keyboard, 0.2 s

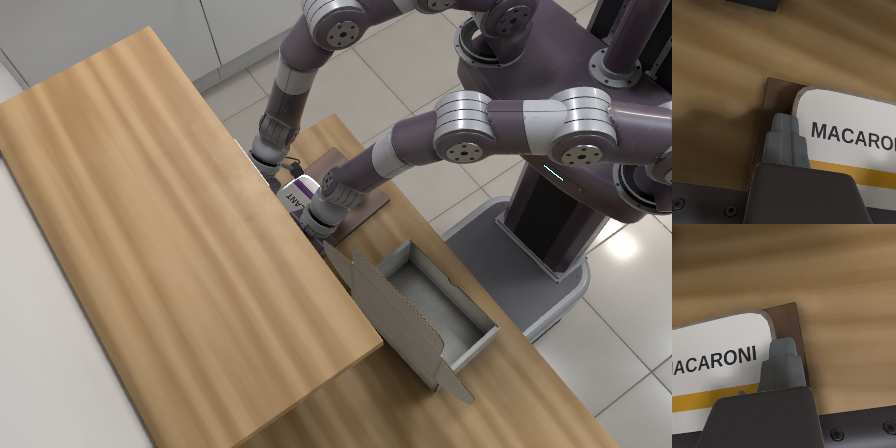R -261 1150 575, -47 72 -51, -66 11 75, 0. L -164 1152 465, -57 72 -40, -66 -10 74, 0. Base. Camera 1194, -5 90 44, 100 5 0

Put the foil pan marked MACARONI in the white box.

R> a2 r14 w10 L> a2 r13 w10
